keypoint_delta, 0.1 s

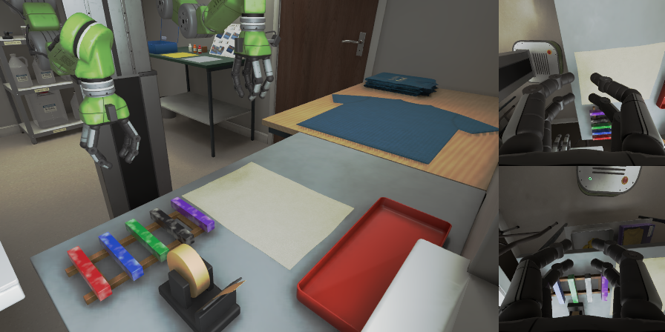R -307 311 606, 0 100 0, 73 0 68, 29, tips 18 -23 147, 18 22 147, -18 22 147, -18 -22 147. L 9 198 766, 0 100 0, 63 0 -78, 23, tips 18 20 147, 18 -19 146, -18 -19 146, -18 19 146. Base. Camera 425, 1 48 88, 100 -1 0

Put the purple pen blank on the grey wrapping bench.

R504502497501499504495499497t500500500i500500500m500500500r500500500 L504502496502501498496500505t500500500i500500500m500500500r500501500 B545507520
